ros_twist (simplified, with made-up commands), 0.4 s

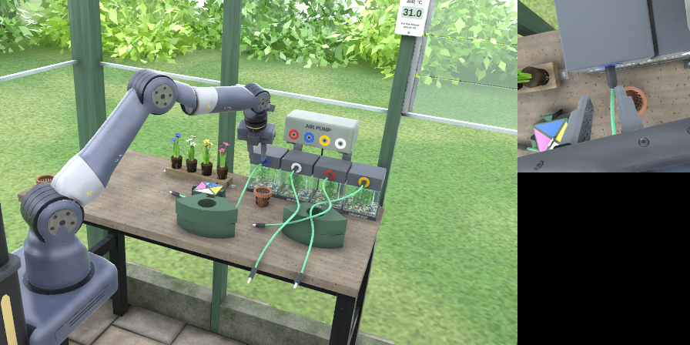R 662 -278 158, 35 3 -94, 11 -99 1, 29. Base. Camera -712 -759 746, 86 30 -41, 35 -93 7

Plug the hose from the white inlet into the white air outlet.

twist: {linear: {x: -0.134, y: 0.106, z: 0.018}, angular: {x: -0.04, y: 0.10, z: 1.05}}
gripper: {position: 0.029}
cmd_vel: {linear: {x: 0.000, y: 0.000}, angular: {z: 0.000}}
